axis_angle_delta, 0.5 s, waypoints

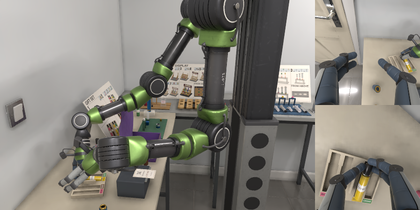R 589 67 884, 25 -2 -97, 48 -86 14, 8, tips 0 -13 145, 12 9 145, -12 15 147. L 502 330 1069, 75 -14 -64, -18 -98 0, 49, tips 0 34 145, 12 -32 147, -12 -33 146. Base. Camera 216 977 1531, 4 -94 -34, -100 -3 -2

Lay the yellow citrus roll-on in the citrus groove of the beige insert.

right position: -0.1 0.0 3.4; rotation: -0.90 0.43 0.00 0.1; gripper: 1.4; thumb: 0.0 -0.3 0.0; index: 0.0 0.3 0.0; middle: 0.0 0.4 0.0
left position: 0.0 0.0 0.0; gripper: 5.0; thumb: 0.0 0.0 0.0; index: 0.0 0.1 -0.1; middle: 0.0 0.0 0.0
base: 0.0 0.0 0.0
